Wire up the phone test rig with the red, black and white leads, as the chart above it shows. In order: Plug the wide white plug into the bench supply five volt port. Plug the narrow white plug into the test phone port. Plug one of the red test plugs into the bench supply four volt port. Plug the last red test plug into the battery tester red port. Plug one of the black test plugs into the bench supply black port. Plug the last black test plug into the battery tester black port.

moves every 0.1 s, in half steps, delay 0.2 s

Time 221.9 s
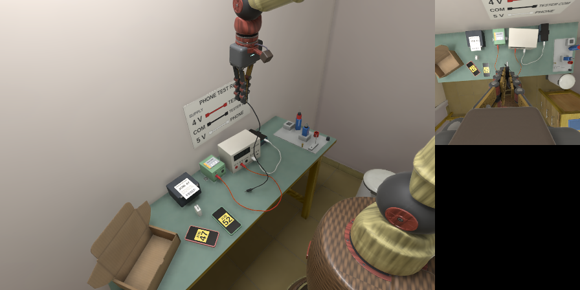C539 R509588421489599512576500565008e580501333

R546592468492502495500
R544596474493502492500
R533600491496502494500
R519604513496502496500
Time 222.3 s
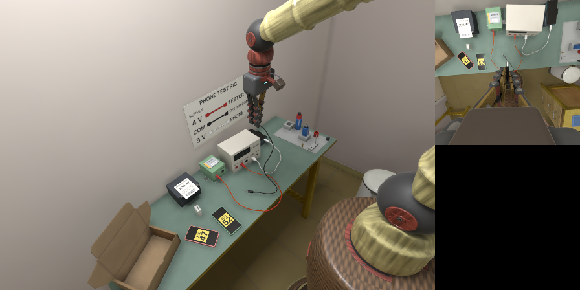C539 R519609414494600506577501564008e582502332

R507602534
R498598546500502500500
R494592553500502500500
R494590551500502500500
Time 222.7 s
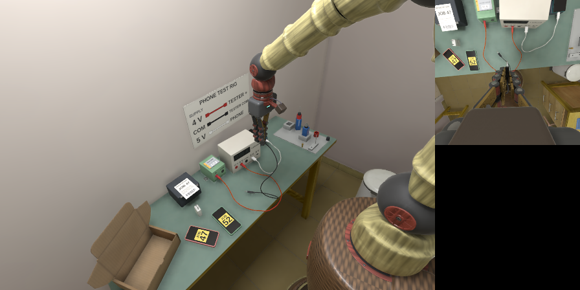C539 R522632418497600503578501563008e575506342

R492590551502502500500
R492590551502502500500
R492590553502502500500
R492592551502502500500
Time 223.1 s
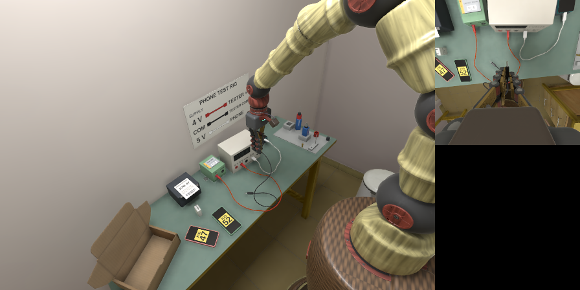C539 R520650428498600502579501562008e565515359

R490592551502502502500
R490590551502502502500
R493584545502502500500
R495578535502502500500
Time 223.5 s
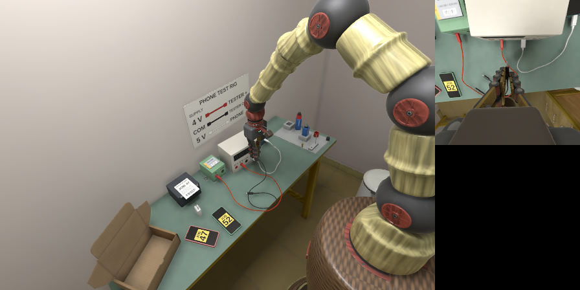C539 R518674441498600501580501560008e557527376

R496568520
R497556510
R496538506
R496522504
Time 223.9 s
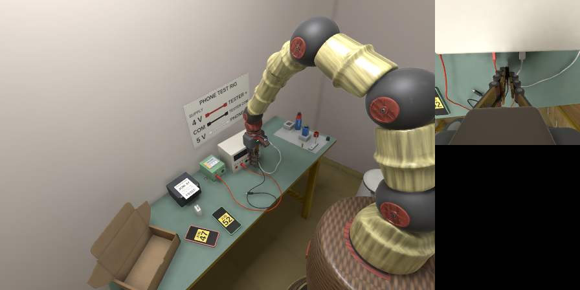C539 R517691448498600501580501559008e552540388

R494506506
R492498507
R494494504
hold
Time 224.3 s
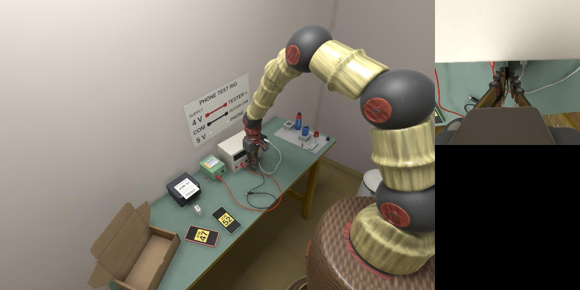C539 R516696450498600502580500559008e550545391

hold
hold
R498496502
R494496506502502500500
R492496507
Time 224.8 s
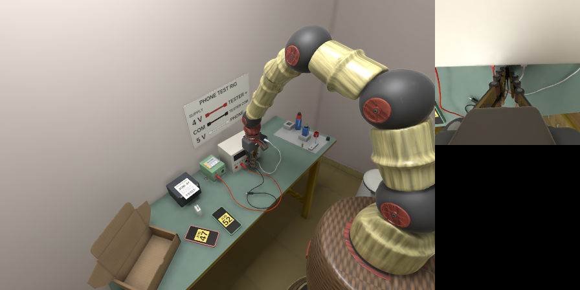C539 R515696450498600502580500559008e550545392

R494496506
R494494506
R494494504
R496494502
